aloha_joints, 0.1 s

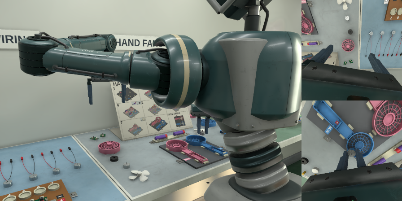R joints 93 31 -112 109 -93 70 -85, 401 -97 62, -1 1 -100, 29 96 0, 23. L joints 112 74 -100 117 100 -97 43, 380 330 233, 1 0 -100, 1 100 0, 110. Torso joints 390. Base. Camera -486 440 417, 93 -30 -21, -31 -95 1
[1.956, 1.283, -1.749, 2.045, 1.749, -1.688, 0.758, 1.00, 1.626, 0.535, -1.947, 1.898, -1.629, 1.220, -1.485, 0.21, 0.390, 0.000, 0.000, 0.000]

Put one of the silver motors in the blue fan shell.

[1.966, 1.279, -1.741, 2.041, 1.760, -1.702, 0.759, 1.00, 1.632, 0.454, -1.946, 1.845, -1.608, 1.215, -1.493, 0.18, 0.384, 0.000, 0.000, 0.000]
